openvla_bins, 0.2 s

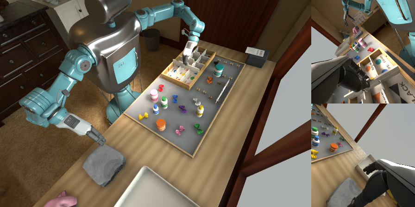R -261 130 609, 7 59 81, 90 32 -31, 96, tips 15 -12 123, 21 106 124, 4 106 125. L 200 -277 1011, 5 60 80, 43 -74 52, 0, tips 14 -36 125, 21 -49 125, 4 -54 124. Base. Camera 763, -7 -59 -81

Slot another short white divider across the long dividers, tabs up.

128 128 128 128 128 128 255 128 128 128 128 128 128 128 128 128 128 129 129 128 128 128 0 128 128 128 128 128 128 128 128 128 128 128 128
